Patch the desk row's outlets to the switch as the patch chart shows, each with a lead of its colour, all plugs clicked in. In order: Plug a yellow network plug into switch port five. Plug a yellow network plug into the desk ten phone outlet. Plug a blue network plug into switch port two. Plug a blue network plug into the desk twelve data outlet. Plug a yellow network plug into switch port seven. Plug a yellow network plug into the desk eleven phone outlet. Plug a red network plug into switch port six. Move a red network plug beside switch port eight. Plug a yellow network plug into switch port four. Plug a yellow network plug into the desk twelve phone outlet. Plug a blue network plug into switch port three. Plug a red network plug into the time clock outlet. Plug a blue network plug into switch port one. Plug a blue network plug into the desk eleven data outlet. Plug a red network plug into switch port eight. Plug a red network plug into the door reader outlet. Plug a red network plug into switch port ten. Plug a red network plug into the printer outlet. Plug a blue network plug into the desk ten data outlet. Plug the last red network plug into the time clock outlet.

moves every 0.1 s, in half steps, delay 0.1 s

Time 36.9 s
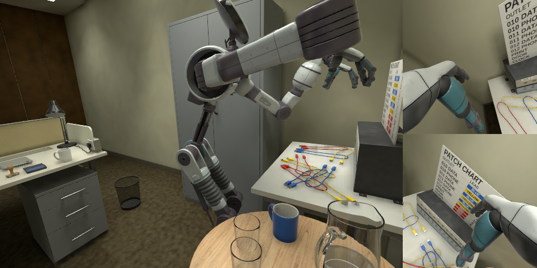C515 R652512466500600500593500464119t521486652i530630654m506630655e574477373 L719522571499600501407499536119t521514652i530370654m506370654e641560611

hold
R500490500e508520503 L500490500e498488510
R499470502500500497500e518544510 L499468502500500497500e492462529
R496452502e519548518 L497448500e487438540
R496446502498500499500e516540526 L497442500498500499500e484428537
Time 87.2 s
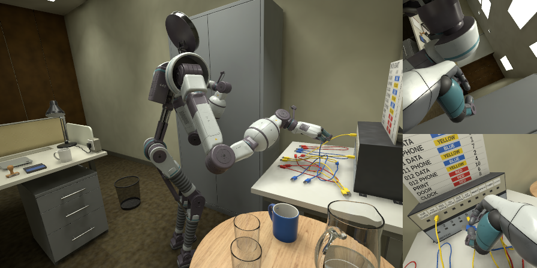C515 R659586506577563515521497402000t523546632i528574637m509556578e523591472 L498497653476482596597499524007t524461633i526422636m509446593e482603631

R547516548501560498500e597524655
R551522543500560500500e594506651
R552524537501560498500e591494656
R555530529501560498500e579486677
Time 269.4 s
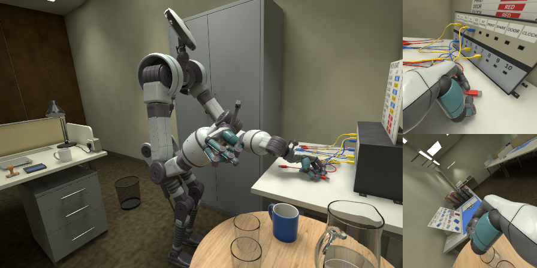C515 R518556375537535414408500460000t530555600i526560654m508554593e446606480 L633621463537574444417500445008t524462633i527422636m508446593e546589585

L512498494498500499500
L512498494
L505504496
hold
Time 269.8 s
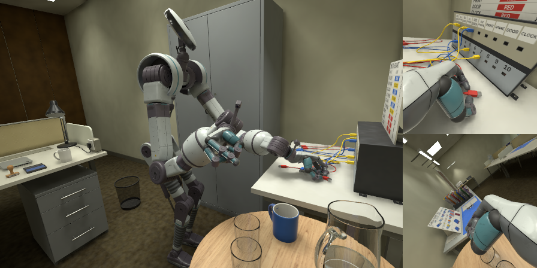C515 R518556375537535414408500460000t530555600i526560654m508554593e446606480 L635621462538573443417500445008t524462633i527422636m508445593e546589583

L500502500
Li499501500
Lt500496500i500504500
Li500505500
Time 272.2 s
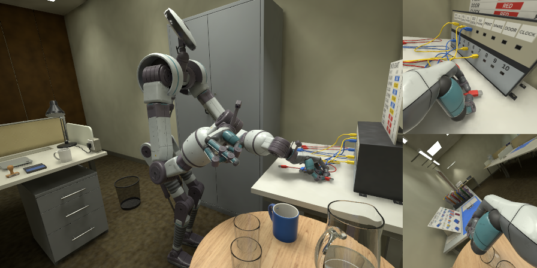C515 R518556375537535414408500460000t530555600i526560654m508554593e446606480 L636622460538573443417500445001t525458633i527428635m509444579e547587582

L504500491i500499500
Lt500501500
L500500500t500501500i500499500
Li500499500
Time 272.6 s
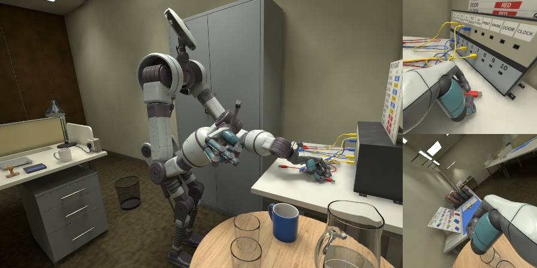C515 R518556375537535414408500460000t530555600i526560654m508554593e446606480 L636621459538573443417500445004t525460634i527427636m509444579e548587580

Lt500502500i500498500
Lt500491497i501507497m500501512
Lt501484493i503514493m500501509
L502500501t501483493i503515493m500500502
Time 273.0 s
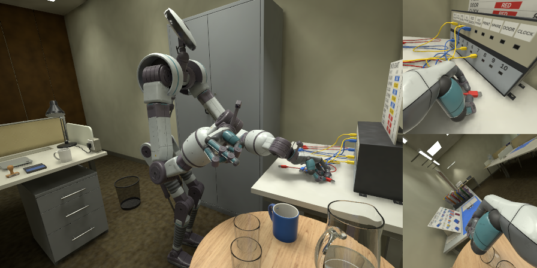C515 R518556375537535414408500460000t530555600i526560654m508554593e446606480 L636621459538573443417500445000t525457633i527427635m509446587e548587581

Lt501486493m500500496
Lt501486493
Lt501485493m500500496
hold
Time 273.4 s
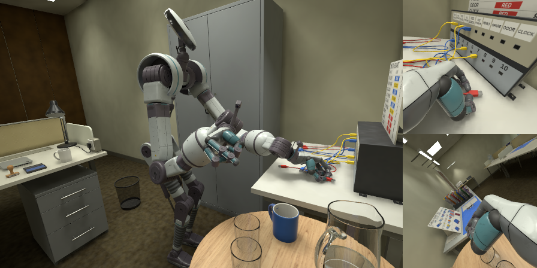C515 R518556375537535414408500460000t530555600i526560654m508554593e446606480 L637621459538573443417500445000t525457633i528428635m509445583e548587581

hold
Lm500499498
hold
hold
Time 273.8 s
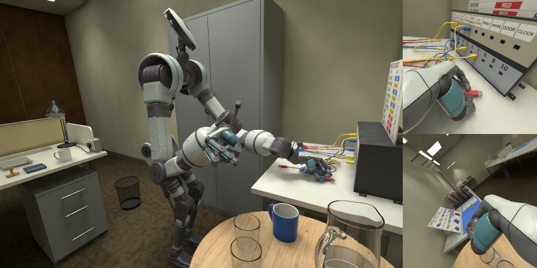C515 R518556375537535414408500460000t530555600i526560654m508554593e446606480 L637621459538573443417500445000t524456633i528428635m509444580e548587581

Lt501492496i501508496
Lt501500500i500501500m500501501
Lt500501500i500499500
hold
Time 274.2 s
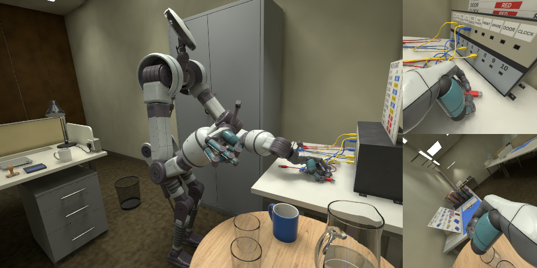C515 R518556375537535414408500460000t530555600i526560654m508554593e446606480 L637621459538573443417500445002t525458634i528427636m509445580e548587581

Lt500501500i500499500
hold
Lt500505500i500495499m500500501
Lt500506500i499494499m500500506
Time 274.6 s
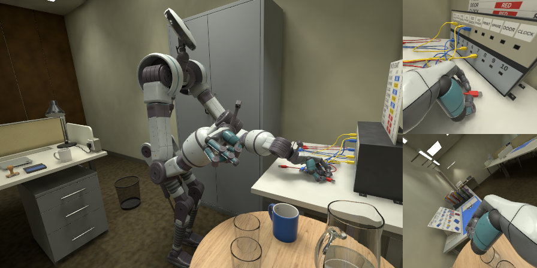C515 R518556375537535414408500460000t530555600i526560654m508554593e446606480 L637621459538573443417500445005t525460633i528424636m509445580e548587581

Lt499504500i498496500m500500507
Lt499500500i498499500m500500508
L500492500t500499500i499501500m499500507
L500482500
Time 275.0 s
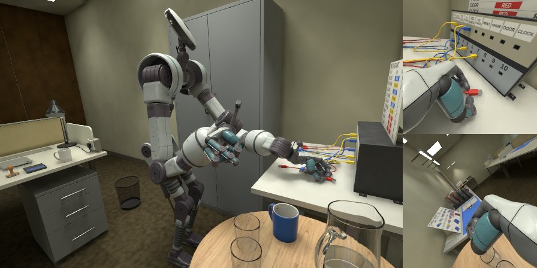C515 R518556375537535414408500460000t530555600i526560654m508554593e446606480 L637621459538573443417500445009t524463633i526421635m509446590e548587581

L500480500
L500488500m500500501
L500498500
hold
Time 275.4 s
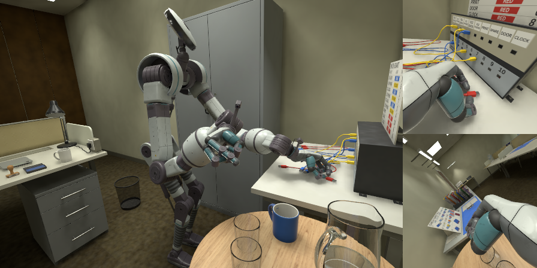C515 R518556375537535414408500460000t530555600i526560654m508554593e446606480 L637618459538573443417500445009t524463633i526421635m508446592e548587581

hold
hold
hold
L511502495500486500500
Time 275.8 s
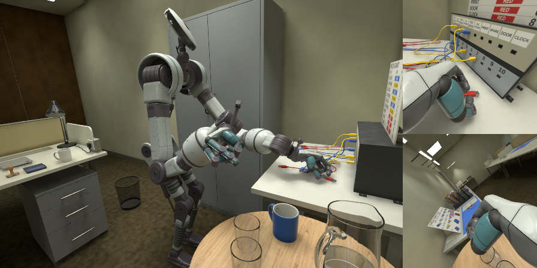C515 R518556375537535414408500460000t530555600i526560654m508554593e446606480 L637618459538573443417500445009t524463633i526421635m508446592e548587581

L519506491500474500500t500498499i500502499m500500499e507478451
L512514489500482500500t500499500i500501500m500500501e516476467
L504520498t500499499i500502499m500500501e516486491
L500514503t500497499i500503499m500500498
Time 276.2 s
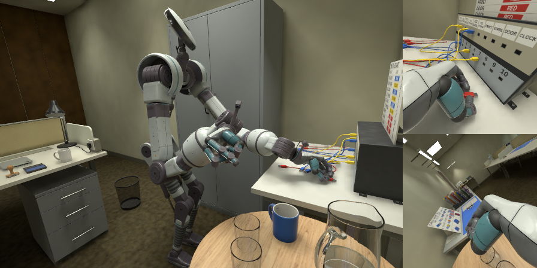C515 R518556374537535414408500460000t530555600i526560654m508554593e446606480 L639621458545573448424500435007t524461633i526422635m508446593e550583574

Lt499500500i500500501m500499500
Lt500501501i500499501m500500501
Lt500501501
hold
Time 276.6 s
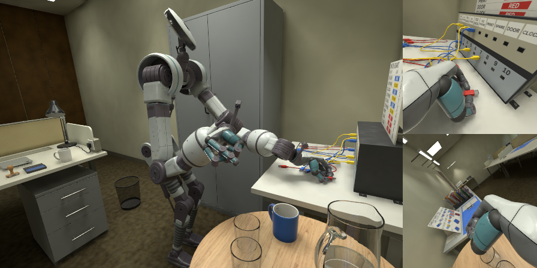C515 R518556375537535414408500460000t530555600i526560654m508554593e446606480 L639621459544573448424500435007t524461633i526422635m508446593e550583575

Lm500500501
L500500500
hold
L499500502t500496500i500503500
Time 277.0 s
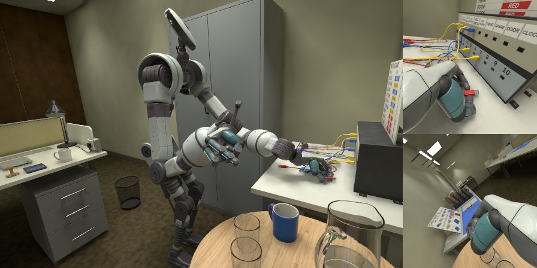C515 R518556375537535414408500460000t530555600i526560654m508554593e446606480 L639621459544573448424500435007t524461633i526422635m508446593e550583575

Lt500495500i500505500
Li500505500
Lt500501500i500502500
Lt500495497i501507497m500500498
